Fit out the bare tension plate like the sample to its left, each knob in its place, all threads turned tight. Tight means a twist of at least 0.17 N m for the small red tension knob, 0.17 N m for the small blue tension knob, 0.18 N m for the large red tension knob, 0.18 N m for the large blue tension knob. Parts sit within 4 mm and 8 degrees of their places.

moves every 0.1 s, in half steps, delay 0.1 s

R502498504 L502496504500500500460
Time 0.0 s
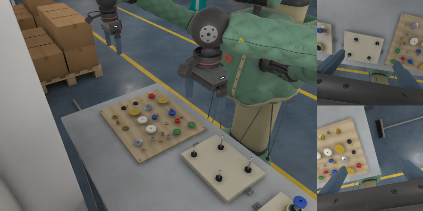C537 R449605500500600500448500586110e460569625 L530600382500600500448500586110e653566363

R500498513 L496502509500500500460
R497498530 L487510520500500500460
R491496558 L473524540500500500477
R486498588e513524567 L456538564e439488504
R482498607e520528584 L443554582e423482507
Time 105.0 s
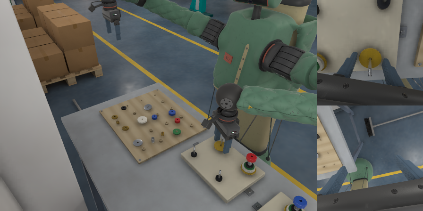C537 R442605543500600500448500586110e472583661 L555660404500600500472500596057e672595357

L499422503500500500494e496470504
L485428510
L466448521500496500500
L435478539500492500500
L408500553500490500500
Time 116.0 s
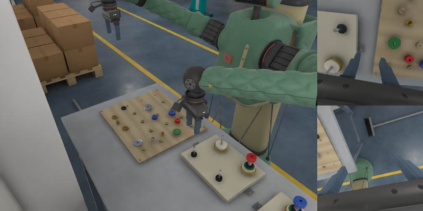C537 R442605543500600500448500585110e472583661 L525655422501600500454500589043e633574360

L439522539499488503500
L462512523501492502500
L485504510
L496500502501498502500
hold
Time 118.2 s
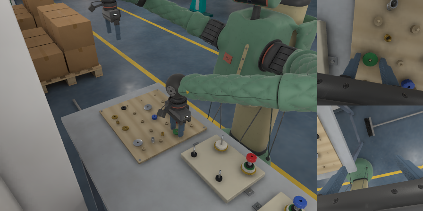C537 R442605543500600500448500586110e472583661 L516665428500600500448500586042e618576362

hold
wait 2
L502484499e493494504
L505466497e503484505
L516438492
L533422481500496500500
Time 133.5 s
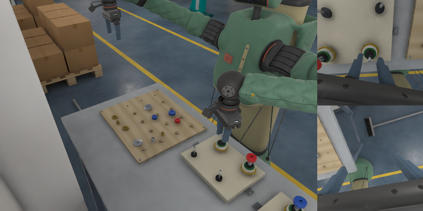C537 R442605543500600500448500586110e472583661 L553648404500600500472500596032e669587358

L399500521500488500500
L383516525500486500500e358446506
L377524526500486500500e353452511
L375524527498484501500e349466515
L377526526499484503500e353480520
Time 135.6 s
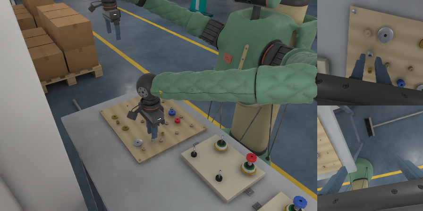C537 R442605543500600500448500586110e472583661 L491658416500600500448500585023e604572367

hold
L503514501
L503530501
L504538500
L502530499
L502516499
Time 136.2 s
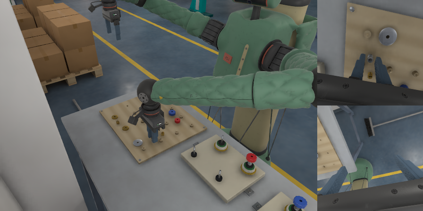C537 R442605543500600500448500586110e472583661 L491665416500600500448500585023e603575366

hold
hold
L504496498500500500487
hold
L502498499
hold
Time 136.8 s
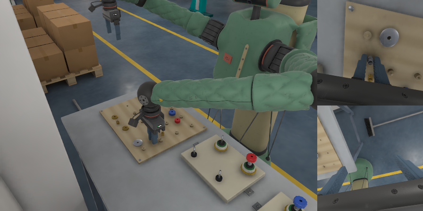C537 R442605543500600500448500586110e472583661 L492666416500600500448500585012e603575366

hold
L503498501500500500497
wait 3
L504484498e493496504
L504468498e496486506
L510442497
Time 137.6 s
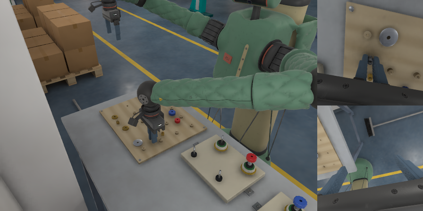C537 R442605543500600500448500585110e472583661 L492663416500600500448500585012e603573367

L521424496
L551426490
L581440484e575488485
L607462478e598498478
L620478476e606512476
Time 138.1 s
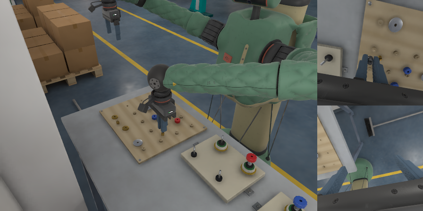C537 R442605543500600500448500585110e472583661 L507648413500600500448500585012e621569364

L626488475e615526474
L626490475e619532479
L624492476e619540483
L624492476e621550487
L612490478e610550492
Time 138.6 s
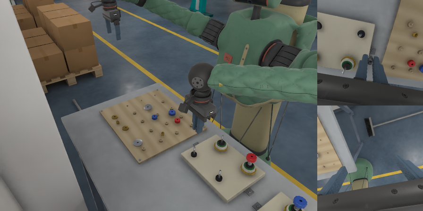C537 R442605543500600500448500586110e472583661 L539645407500600500448500585012e655578359

L600492481e597546498
L572494487
L543496492
L521496496
hold
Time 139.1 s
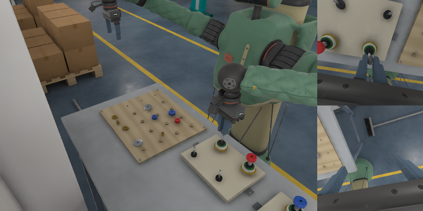C537 R442605543500600500448500586110e472583661 L555644404500600500448500585012e673587359

hold
hold
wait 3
L502498504
hold
hold
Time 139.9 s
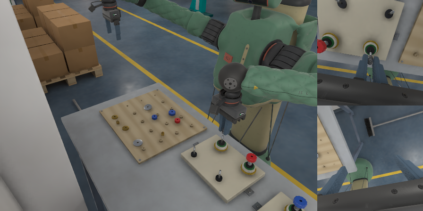C537 R442605543500600500448500585110e472583661 L555644404500600500448500585012e673587359

L501496502
hold
L500504500
L500514500
L500528500
L503538501
L503542501
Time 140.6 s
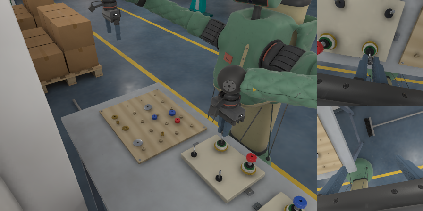C537 R442605543500600500448500586110e472583661 L555649404500600500448500585012e672589358

L503534501
L501522502e489502496
L501508502e488494499
hold
hold
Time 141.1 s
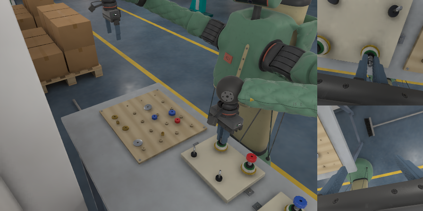C537 R442605543500600500448500586110e472583661 L555655404500600500448500585012e672590358

L502498499500500500509
hold
hold
L501498502
hold
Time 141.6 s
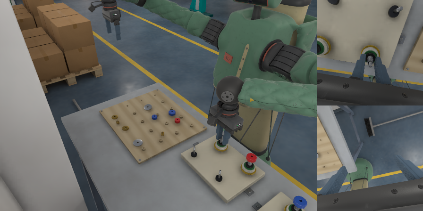C537 R442605543500600500448500586110e472583661 L555656404500600500448500585021e672590358

hold
hold
L503482501
L501466502500500500520
L496454509
L487452522
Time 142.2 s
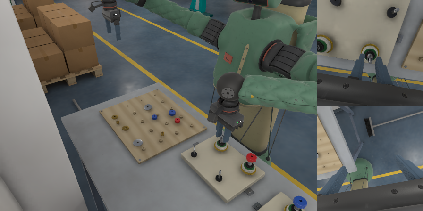C537 R442605543500600500448500586110e472583661 L554650404500600500448500585041e671589358

L464470549500496500500e436450501
L444494575500492500500e401434503
L430512593500492500500e371436506
L425522600500492500500e357438513
L423526605501490502500e347446520
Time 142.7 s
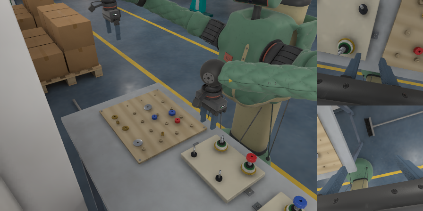C537 R442605543500600500448500586110e472583661 L539649423501600500443501582041e646573360

L423526605501490502500e346454528
L422526604501490502500e343462536
L423526601501490502500e346474541
L429522596501492502500e360482543
L437520585501492502500e377488544
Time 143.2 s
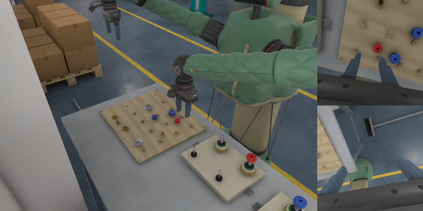C537 R442605543500600500448500585110e472583661 L519657450501600500436501577041e609563370

L454514561e411496536
L474508538e444502521
L490502516501498502500
hold
hold
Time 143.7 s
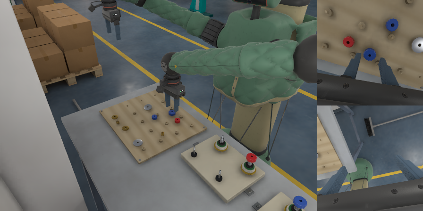C537 R442605543500600500448500585110e472582661 L512659459500600500434500575041e596561375

hold
hold
hold
L504498498
L504498496
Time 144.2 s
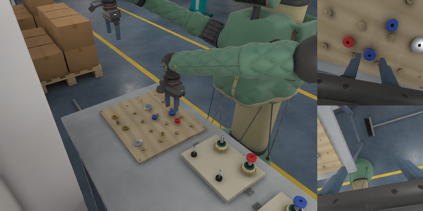C537 R442605543500600500448500586110e472583661 L512659459500600500434500575041e596561375

hold
hold
hold
L503514501
L503528501
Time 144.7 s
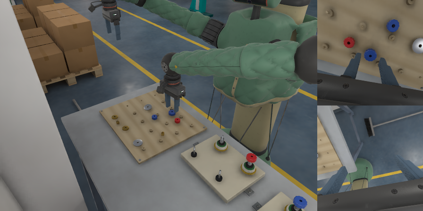C537 R442605543500600500448500586110e472583661 L512660459500600500434500575041e596562375

L502536499
L502530499
L502516499
hold
hold
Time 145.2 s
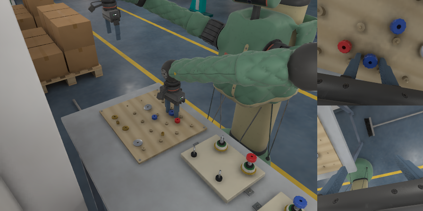C537 R442605543500600500448500585110e472583661 L512667459500600500434500575041e594565374

L503496501500500500479
hold
hold
hold
hold
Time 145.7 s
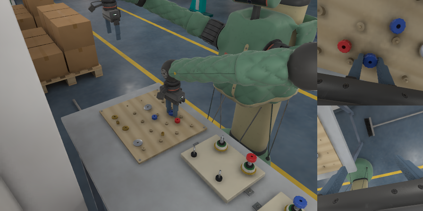C537 R442605543500600500448500586110e472583661 L512667459500600500434500575030e593565374

hold
L504484498
L504464498e506488504
L507436492e523476502
L516416483500498500500e544474494
L538414454500480500500e576478482
L558432429500460500500e605488472
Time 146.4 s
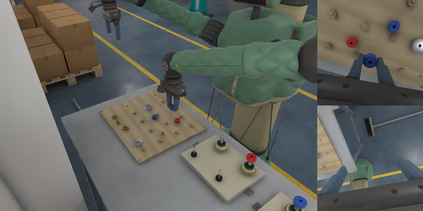C537 R442605543500600500448500585110e472583661 L514653456500600500432500574030e605559373

L573452408500448500500e623502465
L580464400500446500500e630516464
L582470396499448498500e632524468
L582472396499448498500e630534473
L582472396499448498500e632544477
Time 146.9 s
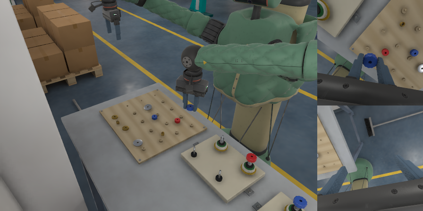C537 R442605543500600500448500586110e472583661 L533642432500600500407500536030e642563364

L580472400500448500500
L576472402500450500500e615580479
L570476412499456498500e595578484
L550484435499468498500
L531488460497478499500
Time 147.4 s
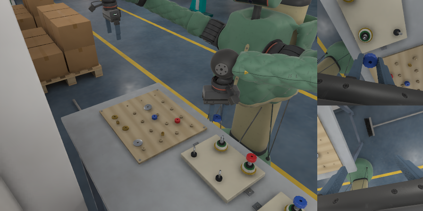C537 R442605543500600500448500586110e472583661 L551636409500600501400500498030e668578361

L513492485
hold
L501496502
hold
hold
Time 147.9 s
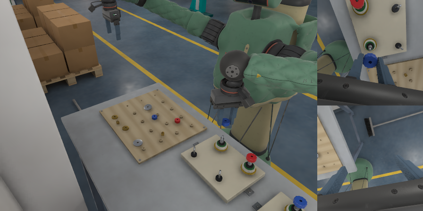C537 R442605543500600500448500585110e472583661 L555635404500600500401500488030e674582361

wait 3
L501498502
hold
hold
L501508502
L502522504
L502540504e487528488
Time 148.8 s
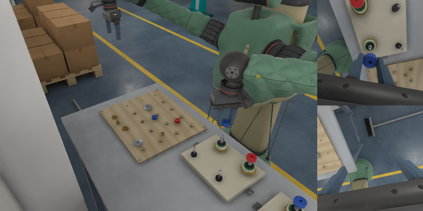C537 R442605543500600500448500586110e472583661 L555637404500600500401500488030e673583360

L503552501e487536487
L502546499
L502532499500492500500
L501518502500454500500
L501510502500414500500e493494499
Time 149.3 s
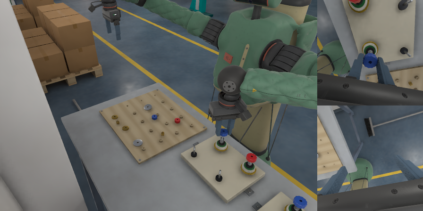C537 R442605543500600500448500586110e472583661 L555648404500600500403500475030e672589358

L501508502500394500500e491492500
L503508501498396501500e491494500
L503506501498432501500e491494500
L501504502
L501502502
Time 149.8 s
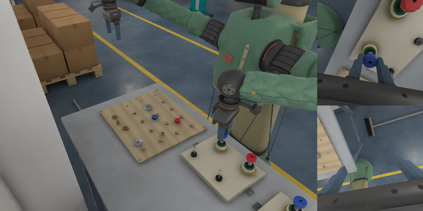C537 R442605543500600500448500586110e472583661 L555650404500600500440500420030e672587359

hold
hold
L501500502500546500500
L501500502500590500500e491506496
L501500502500612500500
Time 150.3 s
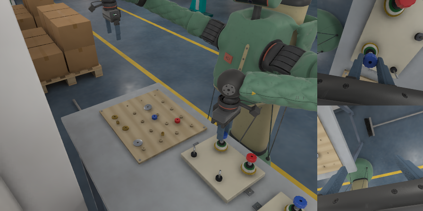C537 R442605543500600500448500586110e472583661 L555650404500600500419500441030e672588359

L501500502500616500500e494502496
L501500502500614500500
L501500502500616500500
L501500502500614500500e491508496
L501500502500618500500
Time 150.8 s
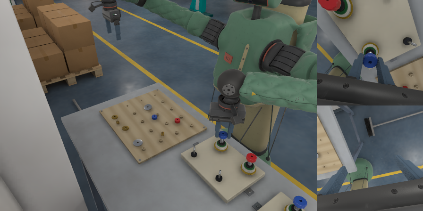C537 R442605543500600500448500586110e472583661 L555650404500600500407500537030e672591358

L501500502500616500500e490500498
L501500502500616500500
L501500502500616500500
L501500502500616500500e487506497
L501500502500616500500
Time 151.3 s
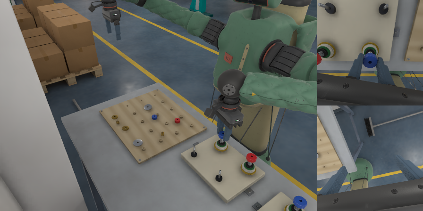C537 R442605543500600500448500586110e472583661 L555650404500600500474500597030e672593358

L501500502500614500500e490500498
L501500502500616500500
L501500502500616500500
L501500502500614500500e489506496
L501500502500614500500
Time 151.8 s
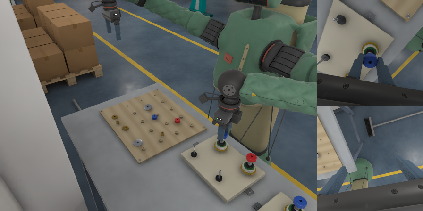C537 R442605543500600500448500586110e472583661 L555650404500600500575500566030e672595357

L501500502500616500500e490500498
L501500502500616500500
L501500502500616500500
L501500502500614500500e487502497
L501500502500616500500
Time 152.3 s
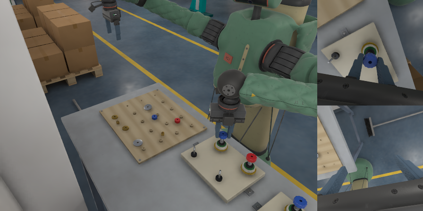C537 R442605543500600500448500586110e472583661 L555650404500600500595500470030e672596357

L501500502500616500500e492500497
L501500502500616500500
L501500502500614500500
L501500502500616500500e491506496
L501500502500614500500
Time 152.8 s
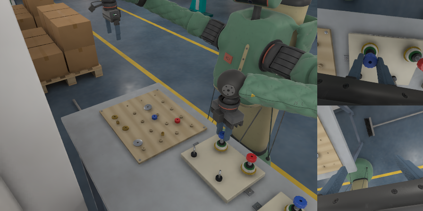C537 R442605543500600500448500586110e472583661 L555650404500600500524500403030e672598356

L501500502500594500500e492500497
L501500502500552500500
hold
hold
L501500502500500500510
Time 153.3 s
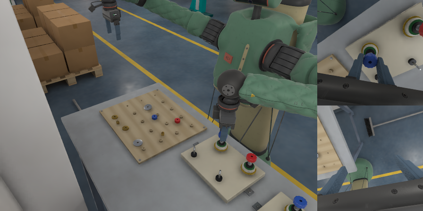C537 R442605543500600500448500586110e472583661 L555650404500600500482500402030e671598356

L501500502500500500509
hold
hold
L503498501500496500500
L503496501500460500500
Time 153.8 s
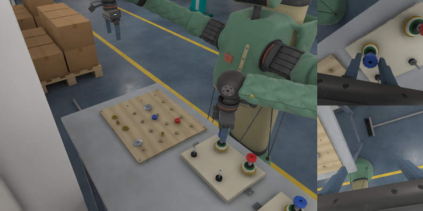C537 R442605543500600500448500586110e472583661 L555650404501600500483500401039e671598356

L503496501500418500500e493496499
L501496502498394501500
L501496502498388501500e493492499
L501496502500390500500e496486500
L503498501501386502500
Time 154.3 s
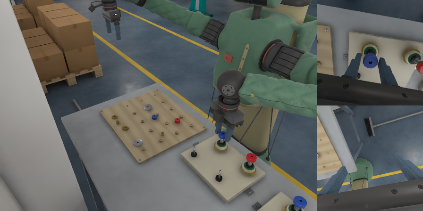C537 R442605543500600500448500586110e472583661 L555650404500600500557500418039e671597356

L503498501500388500500
L503498501500388500500e491492500
L501496502500386500500
L501496502500388500500e491490500
L501498502500386500500
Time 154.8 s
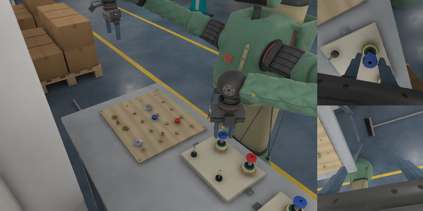C537 R442605543500600500448500586110e472583661 L555650404500600500599500516039e672595357

L500498500500388500500e491490500
L503498501500386500500
L503496501500386500500e494488501
L503498501500388500500
L501498502500386500500e489488501
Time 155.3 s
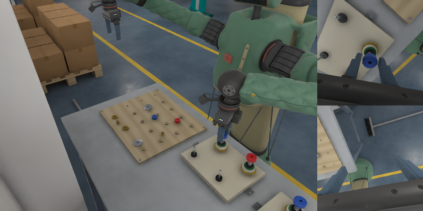C537 R442605543500600500448500586110e472583661 L555650404500600500539500592039e672594357

L501498502500386500500
L500496500500386500500e491488500
L502498499500386500500
L503498501500388500500e492486502
L503498501500388500500
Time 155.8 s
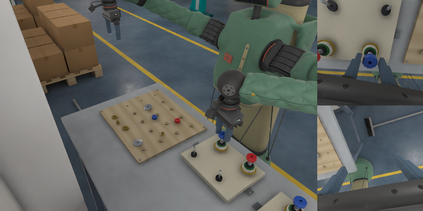C537 R442605543500600500448500586110e472583661 L555650404500600500441500581039e672592358

L501496502500386500500
L501498502500388500500e491490500
L503498501500390500500
L503496501500420500500
L501496502500464500481
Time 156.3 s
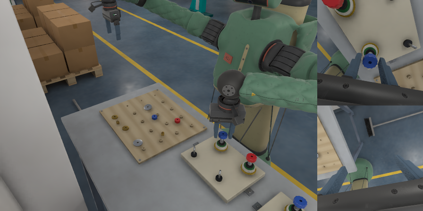C537 R442605543500600500448500586110e472583661 L555650404500600500400500500039e672590358

hold
hold
hold
L501498502500502500500
L501498502500534500500e490496498
L501498502501576502500
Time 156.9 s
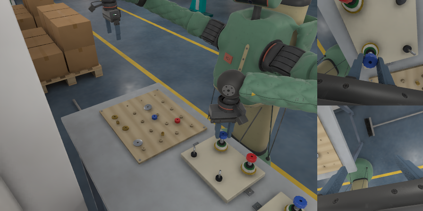C537 R442605543500600500448500586110e472583661 L555650404501600500400501498030e672590358

L501498502501604502500e490504498
L501498502500612500500
L501498502500614500500e492500497
L501498502501614502500
L501498502500616500500
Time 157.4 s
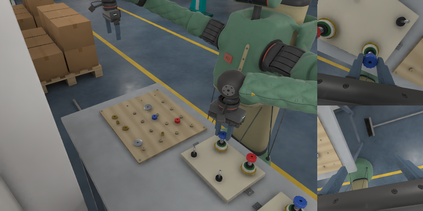C537 R442605543500600500448500586110e472583661 L555650404500600500439500579030e672592358

L501498502500614500500e491506496
L501498502501612502500
L501498502500612500500e492502497
L501498502500614500500
L501498502500614500500e492502497
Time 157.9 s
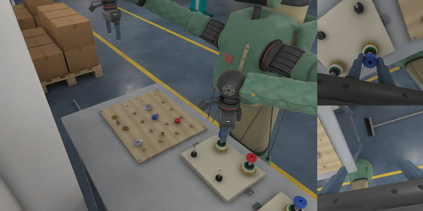C537 R442605543500600500448500586110e472583661 L555650404500600500536500593030e672594357

L501498502500614500500
L501498502500614500500e492502497
L501498502500614500500
L501498502500610500500e490502498
L501498502500614500500
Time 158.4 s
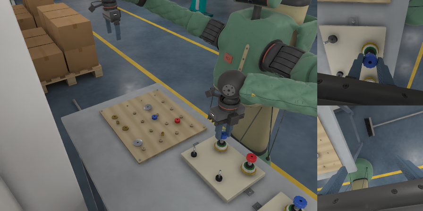C537 R442605543500600500448500586110e472583661 L555650404500600500598500518030e672595357

L501498502500614500500
L501498502500614500500e490500498
L501498502500612500500
L501498502500610500500
L501498502500614500500e487504497
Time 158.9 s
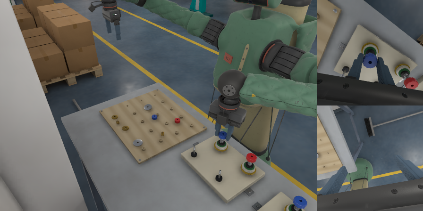C537 R442605543500600500448500586110e472583661 L555650404500600500567500425030e672597357

L501498502500614500500
L501498502500612500500
L501498502500588500500e490500498
L501498502500544500500
hold
